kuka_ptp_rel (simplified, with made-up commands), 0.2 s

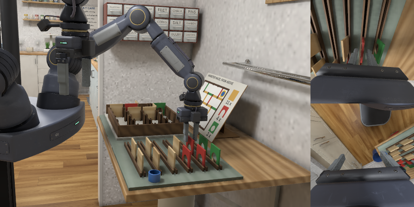R joints -14 -4 -4 118 -21 70 18, 321 -230 1124, 0 0 -100, 0 100 0, 110. L joints -3 59 -13 75 -13 46 -56, 575 224 864, 0 0 -100, 88 48 0, 27. Torso joints 586. Base. Camera 676 -943 1265, -20 95 -22, 98 22 4

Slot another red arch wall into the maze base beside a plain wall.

L: PTP_REL {A1 0.34, A2 0.93, A3 0.10, A4 -0.76, A5 -0.07, A6 0.16, A7 -0.30}
